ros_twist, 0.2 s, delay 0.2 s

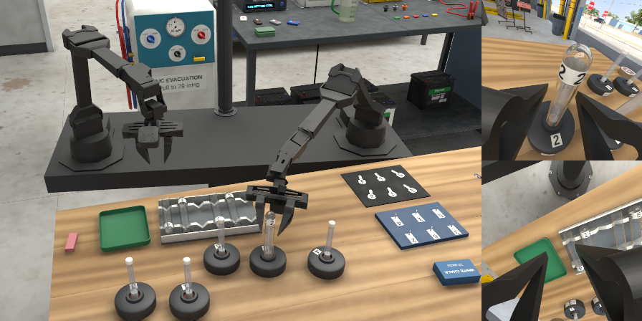R 388 -233 1011, 1 1 -100, 4 100 1, 37. L 631 34 957, 87 -30 -39, -33 -94 0, 38. Camera 1476 -138 1713, -83 10 -55, 11 99 1

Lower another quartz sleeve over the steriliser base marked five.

right_twist: {linear: {x: 0.022, y: 0.202, z: -0.081}, angular: {x: -0.07, y: -0.30, z: 0.18}}
right_gripper: {position: 0.037}
left_twist: {linear: {x: -0.074, y: 0.053, z: 0.106}, angular: {x: 0.01, y: 0.00, z: 0.05}}
left_gripper: {position: 0.038}
